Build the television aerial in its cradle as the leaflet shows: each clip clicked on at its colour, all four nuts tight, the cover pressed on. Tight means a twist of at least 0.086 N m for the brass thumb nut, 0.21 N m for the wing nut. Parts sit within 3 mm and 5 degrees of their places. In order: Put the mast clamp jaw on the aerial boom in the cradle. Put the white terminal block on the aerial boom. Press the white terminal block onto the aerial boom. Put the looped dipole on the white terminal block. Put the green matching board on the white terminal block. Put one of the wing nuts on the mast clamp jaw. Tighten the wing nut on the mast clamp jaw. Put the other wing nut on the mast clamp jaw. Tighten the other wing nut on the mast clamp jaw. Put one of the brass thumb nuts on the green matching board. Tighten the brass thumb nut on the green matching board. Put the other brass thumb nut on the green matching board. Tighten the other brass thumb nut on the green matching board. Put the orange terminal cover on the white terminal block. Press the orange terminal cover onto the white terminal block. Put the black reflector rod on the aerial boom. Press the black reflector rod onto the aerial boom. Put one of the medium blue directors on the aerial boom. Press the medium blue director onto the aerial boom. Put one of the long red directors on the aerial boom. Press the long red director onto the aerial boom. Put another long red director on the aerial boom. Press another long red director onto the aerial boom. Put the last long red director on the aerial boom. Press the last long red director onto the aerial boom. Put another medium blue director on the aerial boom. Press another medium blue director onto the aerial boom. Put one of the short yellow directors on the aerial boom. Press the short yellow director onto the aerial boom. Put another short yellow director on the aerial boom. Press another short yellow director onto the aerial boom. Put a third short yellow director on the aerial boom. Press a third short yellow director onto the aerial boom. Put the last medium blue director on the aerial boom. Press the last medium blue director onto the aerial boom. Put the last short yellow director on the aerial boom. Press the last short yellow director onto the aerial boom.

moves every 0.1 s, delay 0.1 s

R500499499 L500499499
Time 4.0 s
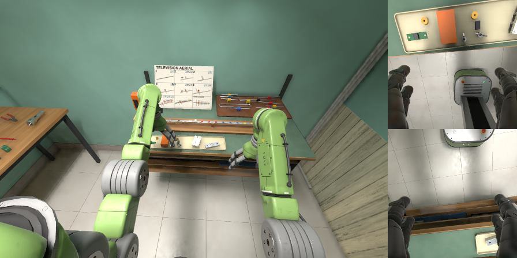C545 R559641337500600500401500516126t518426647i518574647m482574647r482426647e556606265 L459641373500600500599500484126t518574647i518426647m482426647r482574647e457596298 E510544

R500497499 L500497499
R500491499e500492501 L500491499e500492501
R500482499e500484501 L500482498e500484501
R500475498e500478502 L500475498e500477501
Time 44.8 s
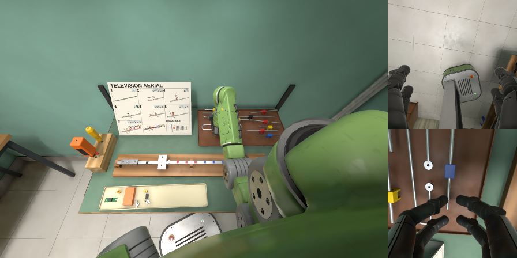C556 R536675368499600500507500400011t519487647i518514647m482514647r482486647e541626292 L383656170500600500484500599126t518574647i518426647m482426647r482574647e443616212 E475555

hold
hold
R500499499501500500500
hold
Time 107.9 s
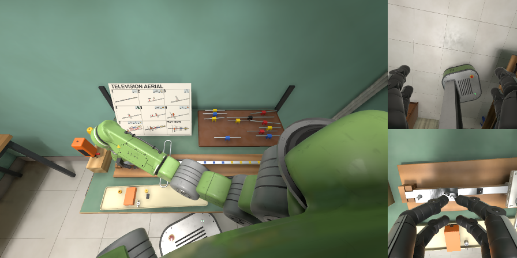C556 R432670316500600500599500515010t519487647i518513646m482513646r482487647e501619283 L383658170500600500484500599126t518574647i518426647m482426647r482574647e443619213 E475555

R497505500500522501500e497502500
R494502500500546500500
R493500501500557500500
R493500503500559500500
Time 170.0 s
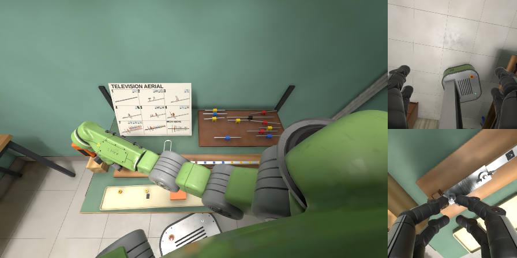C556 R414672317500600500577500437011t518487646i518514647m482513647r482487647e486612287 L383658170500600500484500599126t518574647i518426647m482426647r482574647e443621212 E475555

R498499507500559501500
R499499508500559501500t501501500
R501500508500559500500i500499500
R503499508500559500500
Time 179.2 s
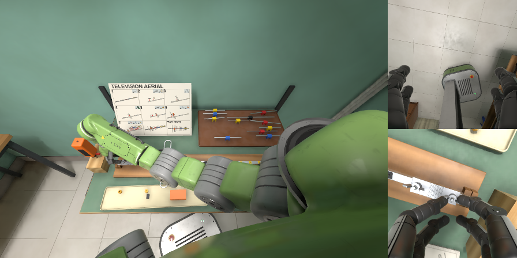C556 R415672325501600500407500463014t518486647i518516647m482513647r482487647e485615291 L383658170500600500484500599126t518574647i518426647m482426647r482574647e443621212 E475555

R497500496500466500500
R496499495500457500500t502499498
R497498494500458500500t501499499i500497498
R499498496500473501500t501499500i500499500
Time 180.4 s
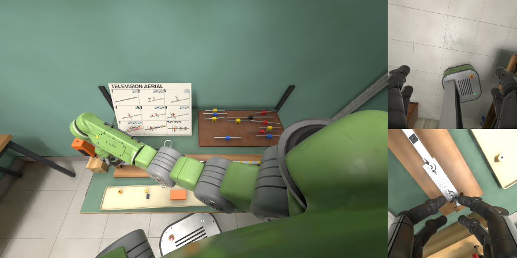C556 R413668323501600500448500415017t518484646i518516646m482517647r482483647e483612291 L383658170500600500484500599126t518574647i518426647m482426647r482574647e443621212 E475555

hold
R502491496502504501500t500496500i500504500m500503499r500496499
R503485489504509501500
R504491476507518502500m500503500r500497500
R505504464510526504500
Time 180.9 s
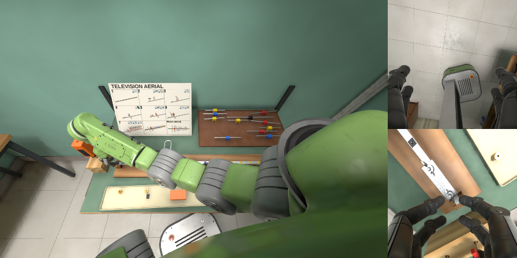C556 R413664320499600504440503420023t518480646i518519646m482519646r482480646e485615286 L383658170500600500484500599126t518574647i518426647m482426647r482574647e443620212 E475555

R506515457512532506500
R506520455512533507500
R506523457512532508500
R505522462511529509500
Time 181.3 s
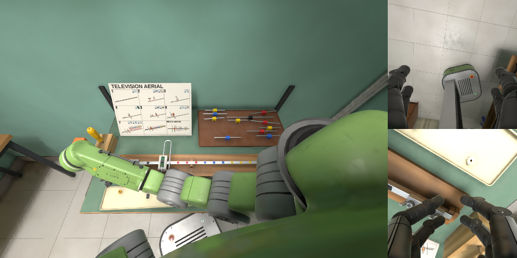C555 R415671303496598522411507455024t518480646i518520646m482520647r482480647e492627273 L383658170500600500484500599126t518574647i518426647m482426647r482574647e443621213 E475555

R504519471508522508500
R503515481505514506500
R502509491502507503500
hold
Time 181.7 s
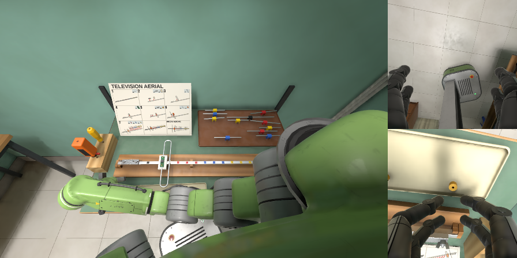C555 R417679292495594534402501482024t518480646i518520646m482520647r482480647e496632267 L383658170500600500484500599126t518574647i518426647m482426647r482574647e443621213 E475555

hold
hold
R501506500
R500512501
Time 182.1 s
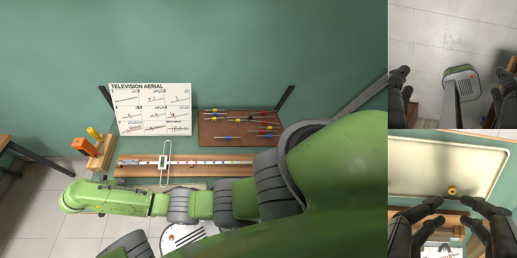C556 R416679292494594534401500483024t518480646i518520646m482520647r482480647e496632266 L383658170500600500484500599126t518574647i518426647m482426647r482574647e443621213 E475555

R500515501
R501513500
R502509500
hold
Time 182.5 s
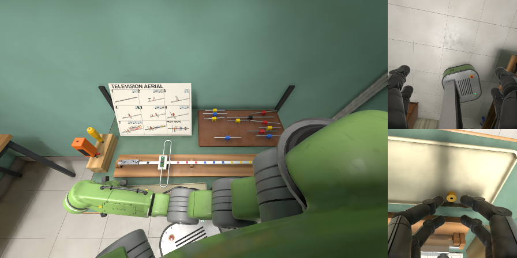C555 R416685293495594533401501483024t518480646i518520646m482520647r482480647e497633267 L383658170500600500484500599126t518574647i518426647m482426647r482574647e443621213 E475555

hold
hold
Rt500505500i500496500m500495500r500505500
hold
Ri500496500m500495500r500505500
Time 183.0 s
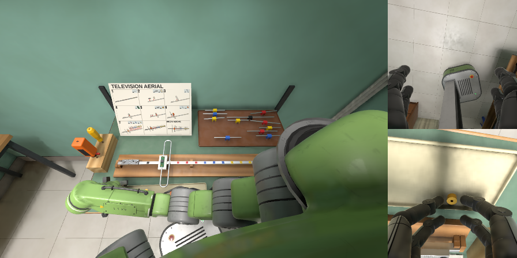C555 R416685293495594533401500483023t518481646i518520646m482519647r482480647e496633267 L383658170500600500484500599126t518574647i518426647m482426647r482574647e443621213 E475555

Rt500505500i500496500m500495500r500505500
Ri500496500
Rt500501500i500499500m500499500r500501500
Rt500503499i500494498m500494498r500506498
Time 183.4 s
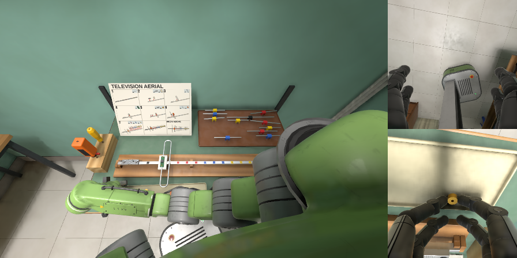C555 R416685293495594533401500483013t518487647i518515647m482513647r482487647e496633267 L383658170500600500484500599126t518574647i518426647m482426647r482574647e443621213 E475555

Rt500507497i500489496m500490496r500510496
Rt500508496i500487495m500488494r500512494
Rt500509496m500491496r500509496
Rt500506498i500493498m500498500r500502500
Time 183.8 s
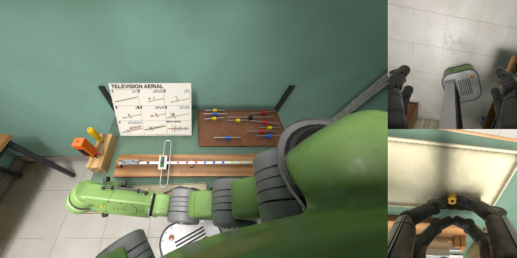C555 R416685293495594533401500483010t518487646i518514646m482506644r482494644e497633267 L383658170500600500484500599126t518574647i518426647m482426647r482574647e443621213 E475555

Rt500504499i500495499m500500501r500500501
Ri500494498m500499500r500501500
R502494500t500504499i500495499m500499500r500501500
R503485501m500500499r500499500
R509475507500498501500t500504499
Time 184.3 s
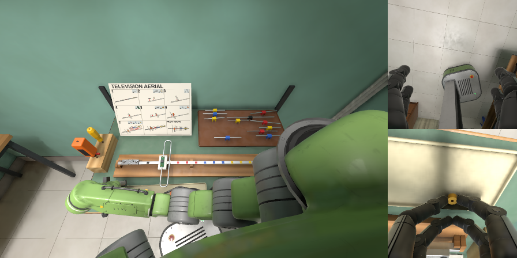C555 R416684293494594533401500483011t518487647i518514647m482507645r482493645e497632267 L383658170500600500484500599126t518574647i518426647m482426647r482574647e443621213 E475555

R520468516500495500500i500495498
R532469526500493500500m500500501r500501500
R541476533500492499500
R545483537500491499500
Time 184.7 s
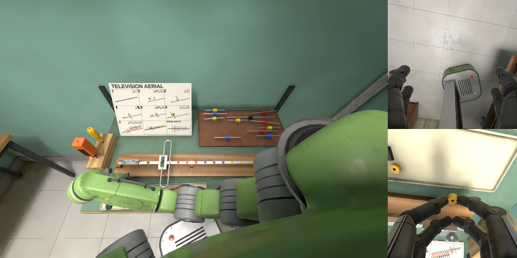C555 R426672301491594532403499475011t518487647i518514647m482508645r482492645e507635270 L383658170500600500484500599126t518574647i518426647m482426647r482574647e443620213 E475555

R546485539500490499500t500503499
R546486539500490499500t500502499i500496499m500501500r500499500
R546487538501490499500i500497499m500502500r500498500
R545489537501490499500t500501499i500498499
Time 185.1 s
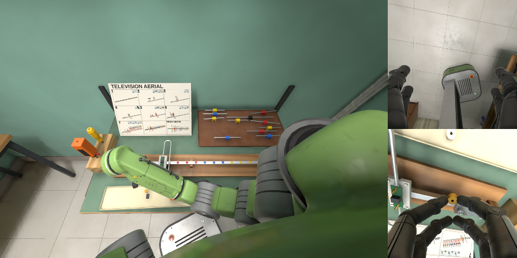C556 R444665317486594530408499461012t518487647i518514647m482508645r482492645e520638273 L383658170500600500484500599126t518574647i518426647m482426647r482574647e442621212 E475555

R544492536501490499500t500502499
R536498529501492499500t500504498i500494498m500498499r500502499
R523507519t500507498i500490497m500493498r500506498
R511509509501498500500t500507497i500490496m500493497
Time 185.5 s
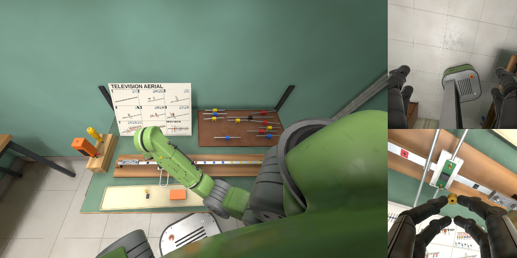C556 R459663330482594529414499450011t518487646i518514646m482508645r482492645e528640274 L383658170500600500484500599126t518574647i518426647m482426647r482574647e442621212 E475555

Rt500505499i500494498m500498500r500502500
R502501500t500503499i500496498m500501500r500499500
hold
hold
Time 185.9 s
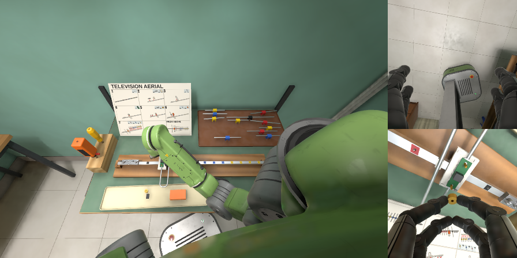C556 R461666332482594529414500449011t518487647i518514646m482507645r482492645e529640273 L383658170500600500484500599126t518574647i518426647m482426647r482574647e442621212 E475555

R502500499
R503501498
R503503497500500499500
R503504497
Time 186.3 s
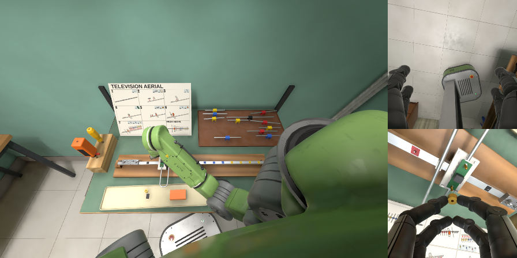C556 R461666331482594529414500449011t518487647i518514646m482507645r482492644e529640273 L383658170500600500484500599126t518574647i518426647m482426647r482574647e442621212 E475555

R502504498
R502503499
R501503500
R501503500
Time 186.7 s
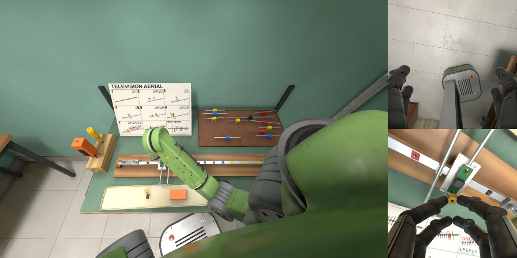C556 R462668330483594529414501449011t518487647i518514646m482507645r482492644e530641272 L383658170500600500484500599126t518574647i518426647m482426647r482574647e442621212 E475555

R501503500
R501503500
R501503500
R502504500
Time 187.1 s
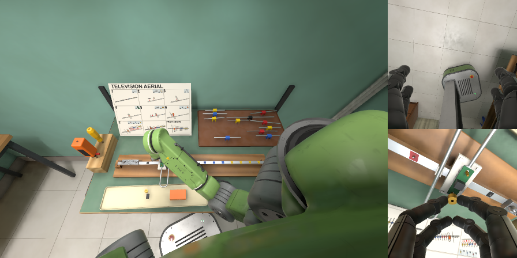C556 R462669330483594529414501449011t518487647i518514646m482507645r482492644e530641272 L383658170500600500484500599126t518574647i518426647m482426647r482574647e442621212 E475555

R502503500
hold
R501500499
hold
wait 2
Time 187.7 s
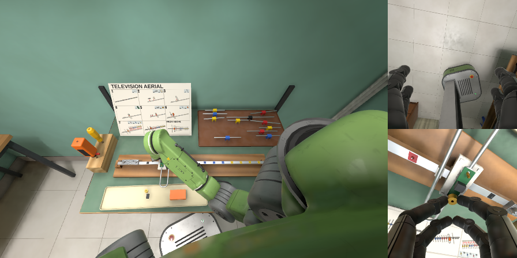C556 R462670330483594529414501449011t518487647i518514646m482507645r482492644e531642272 L383658170500600500484500599126t518574647i518426647m482426647r482574647e442621212 E475555

R503500500500522501500
R505500501500544501500
R506500500500553500500
R505500499500554500500t500504498i500495499m500499500r500501500
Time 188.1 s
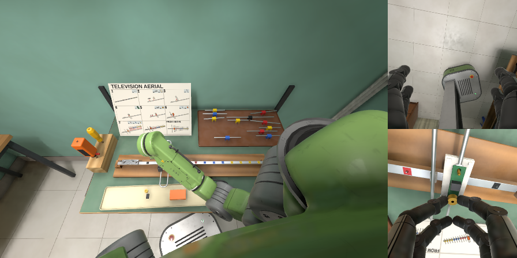C556 R464670331499594534400500496011t518487647i518515646m482507645r482492644e526641273 L383658170500600500484500599126t518574647i518426647m482426647r482574647e442621212 E475555

R505500499500555500500t500505498i500493498m500498499r500502499
R505500498500550500500t500506498i500492498m500497499r500504499
R503500499500532500500t501507497i500491497m500496498r500505498
R502499500500512500500t501508497i500490497m500495498r500505498e495492503 Le500501500
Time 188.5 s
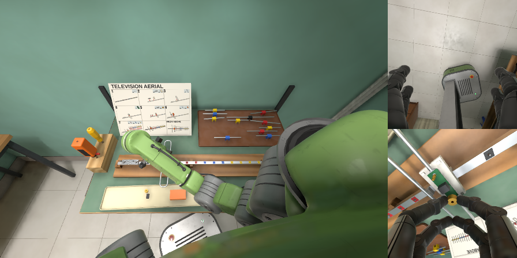C556 R466671330520594528420500559011t518487647i518513646m482507644r482493644e517636278 L383658170500600500484500599126t518574647i518426647m482426647r482574647e442621212 E475555

Rt500506497i500493498m500497499r500503499
Rt500505498i500495499m500498500r500501500
Rt500503499i500497499m500500501r500500501
Rt500501500i500498500m500499500r500501500
R501500500498497501500t500499500i500500499m500500499r500500499
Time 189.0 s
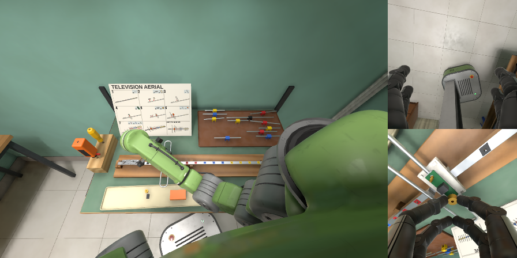C556 R466671330521594527421500561011t518487647i518514647m482507645r482493645e517636278 L383659170500600500484500599126t518574647i518426647m482426647r482574647e442622212 E475555

R500500502492487503500t500499500i500501500m500501499r500499499
R500501504486477506500t500498499i500502499m500502499r500498499
R500501504483472508500t500498500i500503500m500503500r500497500
R499500504484468508500t500496500i500504500m500504500r500496500
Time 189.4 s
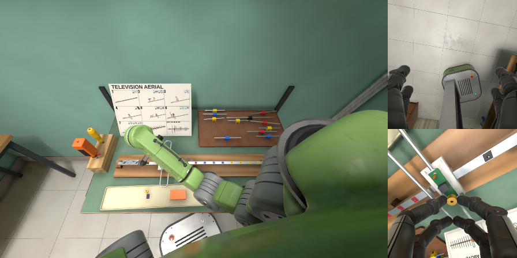C556 R465672331511598517409503541015t518485646i518516646m482508644r482492644e519636280 L383659170500600500484500599126t518574647i518426647m482426647r482574647e442622212 E475555

R497500503490458505500t500498500m500505500r500495500
R494499501496447502500i500501500m500506501r500494501
R493500498499441500500m500506502r500495502
R493499496500444500500r500496502
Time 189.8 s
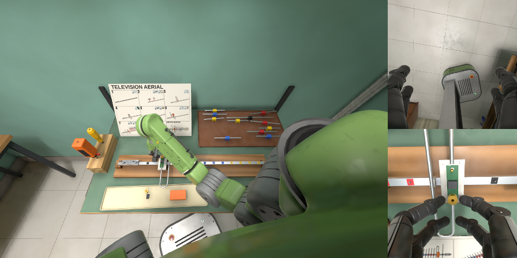C556 R463672331498600506403500476020t518482646i518519646m482514645r482486645e520635282 L383659170500600500484500599126t518574647i518426647m482426647r482574647e442622212 E475555

R496500497501464500500t500499500m500503501r500497501
R500499499501486500500r500498501
hold
hold
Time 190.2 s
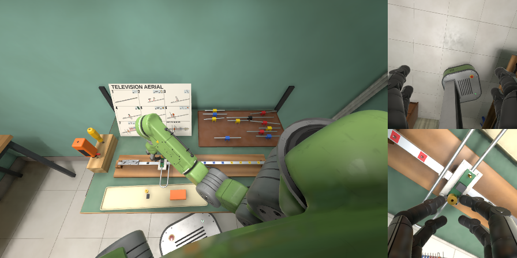C556 R461672331496600505422501437021t518482646i518519646m482517646r482483646e520634282 L383659170500600500484500599126t518574647i518426647m482426647r482574647e442622212 E475555

Rt500502500i500498500m500498500r500502500
R501500499t500504500i500496500m500496500r500505500
Rt500504500i500496500r500505500
Rt500504500i500496500m500496500
R501499500500501501500t500502499i500496499m500497499r500504498
